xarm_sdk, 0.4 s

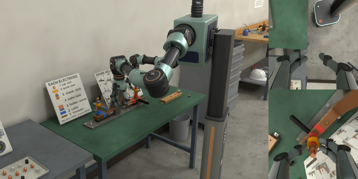R 574 -304 144, -1 -2 -100, 87 50 -2, 33, tips 0 -26 145, 12 23 146, -12 24 146. L 343 364 315, -1 -2 -100, -97 25 1, 29, tips 0 24 145, 12 -22 146, -12 -22 146. Base. Camera -341 1586 940, 41 -84 -36, -90 -44 -1
right.set_servo_cartesian([573.6, -304.4, 144.5, -179.0, 0.9, 119.8])
right.set_gripper_position(219)
right.move_thumb(0.0, -26.1, 145.2)
right.move_index(11.5, 22.8, 145.8)
right.move_middle(-11.5, 24.2, 146.4)
left.set_servo_cartesian([343.1, 363.7, 314.5, 179.6, -1.3, -104.6])
left.set_gripper_position(196)
left.move_thumb(0.0, 23.9, 145.1)
left.move_index(11.5, -22.3, 146.5)
left.move_middle(-11.5, -22.3, 146.3)
base.move(0.0, 0.0, 0.0)

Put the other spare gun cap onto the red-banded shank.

right.set_servo_cartesian([572.8, -304.4, 143.0, -178.8, 0.8, 119.8])
right.set_gripper_position(329)
right.move_thumb(0.0, -33.8, 145.2)
right.move_index(11.5, 32.4, 146.1)
right.move_middle(-11.5, 32.5, 146.6)
left.set_servo_cartesian([343.6, 363.5, 314.4, 179.6, -1.4, -104.6])
left.set_gripper_position(197)
left.move_thumb(0.0, 24.2, 145.3)
left.move_index(11.5, -22.8, 146.3)
left.move_middle(-11.5, -22.4, 146.2)
base.move(0.0, 0.1, 0.0)
